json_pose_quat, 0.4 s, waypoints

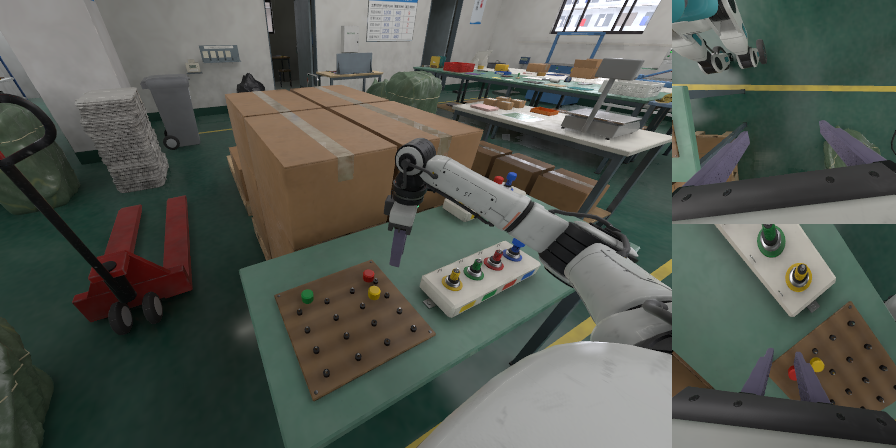R 448 -454 76, 0 0 -100, -54 84 0, 38. L 417 342 281, 0 0 -100, 0 100 0, 128. Base. Camera 142 -50 527, 66 -46 -59, -58 -82 0
{"right": {"position": [0.448, -0.454, 0.076], "rotation": [0.000, 0.282, -0.960, 0.001], "gripper": 0.038}, "left": {"position": [0.417, 0.342, 0.281], "rotation": [0.000, 0.000, 1.000, 0.000], "gripper": 0.128}, "base": [0.000, 0.000, 0.000]}

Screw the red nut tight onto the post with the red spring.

{"right": {"position": [0.480, -0.394, 0.052], "rotation": [-0.002, 0.407, -0.913, 0.000]}}
